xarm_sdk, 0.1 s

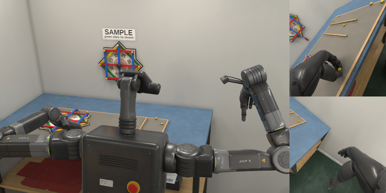R 364 -412 278, 0 0 -100, 100 0 0, 96, tips 15 -12 123, 21 106 124, 4 106 125, -13 107 122, -28 104 102. L 353 389 25, 0 0 -100, -86 50 0, 8, tips 15 -33 125, 24 -56 126, 7 -56 125, -10 -40 66, -21 -39 59. Base. Camera -858 -352 853, 88 26 -39, 28 -96 -3
right.set_servo_cartesian([364.0, -412.2, 277.6, -179.9, -0.1, 90.0])
right.set_gripper_position(850)
right.move_thumb(15.0, -12.0, 123.1)
right.move_index(21.1, 105.6, 124.2)
right.move_middle(4.0, 106.2, 125.3)
right.move_ring(-12.5, 106.7, 121.6)
right.move_little(-28.1, 104.4, 102.2)
left.set_servo_cartesian([353.4, 388.7, 25.2, -179.9, 0.0, -120.2])
left.set_gripper_position(69)
left.move_thumb(15.0, -33.4, 124.8)
left.move_index(24.2, -56.2, 125.5)
left.move_middle(6.6, -56.1, 125.5)
left.move_ring(-9.8, -40.3, 65.8)
left.move_little(-21.0, -38.8, 59.1)
base.move(0.0, 0.0, 0.0)

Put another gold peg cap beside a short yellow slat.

right.set_servo_cartesian([363.8, -412.0, 277.8, -179.9, -0.1, 90.0])
left.set_servo_cartesian([353.4, 388.7, 32.1, -179.8, 0.0, -120.2])
left.set_gripper_position(0)
left.move_thumb(15.9, -41.7, 122.8)
left.move_index(23.0, -54.0, 124.7)
left.move_middle(6.6, -54.2, 124.4)
left.move_ring(-9.8, -40.3, 62.9)
left.move_little(-21.0, -39.3, 56.7)
